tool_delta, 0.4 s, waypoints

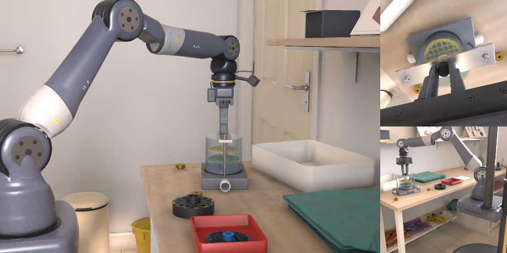R 93 240 1403, 0 100 0, -1 0 -100, 20. Camera 391, 0 16 99, 100 0 0

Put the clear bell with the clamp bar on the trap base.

R499500506500500500480
